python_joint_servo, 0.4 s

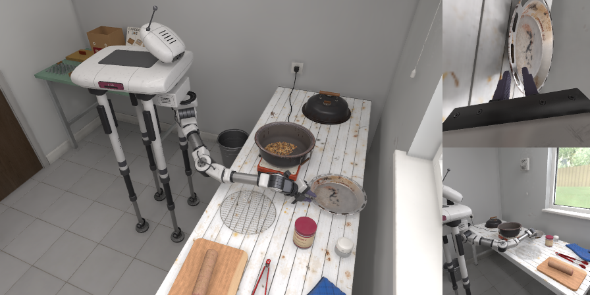R joints 60 73 -64 57 -85 60 -133, 943 -298 42, 70 36 -61, 54 28 79, 24. Torso joints 456. Base. Camera 847 -1322 1118, -23 75 -62, 96 27 -4
arm.servo_j([1.052, 1.271, -1.115, 1.001, -1.492, 1.046, -2.329])
arm.gripper.move(0.024)
torso.move(0.456)
base.move(0.000, 0.000, 0.000)

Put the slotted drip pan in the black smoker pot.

arm.servo_j([0.998, 1.267, -1.114, 0.932, -1.491, 1.018, -2.359])
